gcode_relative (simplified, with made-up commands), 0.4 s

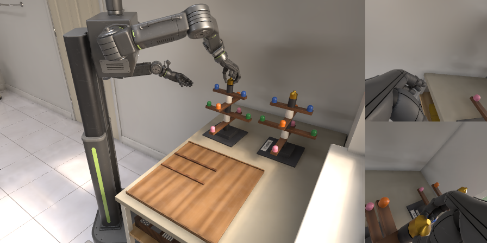R 563 13 305, 0 -1 -100, 97 -23 0, 27, tips 13 20 105, 20 61 105, 5 58 105, -8 35 47, -18 35 42. L 370 261 200, 61 -61 -51, -63 -76 16, 81, tips 13 10 103, 18 -89 104, 3 -90 105, -11 -90 102, -24 -88 86. Base. Camera 257 -1151 742, 5 87 -49, 100 -6 -1

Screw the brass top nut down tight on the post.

T1 G91 G1 X0.1 Y-1.1 Z0.5 A0.0 B0.2 C40.1 S34.0
T1 M100 (thumb) 0.2 -2.8 0.2
T1 M100 (index) -0.1 2.5 0.1
T1 M100 (middle) -0.1 3.7 0.1
T1 M100 (little) -0.1 0.0 1.0
T2 G91 G1 X-0.1 Y-0.7 Z0.2
